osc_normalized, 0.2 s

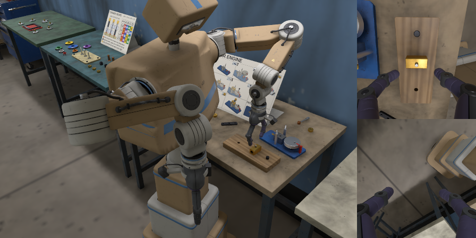R 305 -360 1157, 0 0 -100, -57 82 0, 80, tips 0 -49 146, 0 48 147. L 250 224 962, 0 0 -100, -23 -97 0, 61, tips 0 39 146, 0 -38 147. Base. Camera 610 -826 1794, -49 68 -55, 83 55 -7

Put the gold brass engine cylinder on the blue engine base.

[0.000, 0.000, 0.000, 0.000, 0.000, 0.000, -0.28, 0.000, 0.000, 0.000, 0.000, 0.000, 0.000, 0.004, -0.003, -0.002, 0.001, 0.005, -0.013, 0.02, 0.000, 0.000, 0.000, 0.000, 0.000, 0.000, 0.000, 0.000, 0.000]
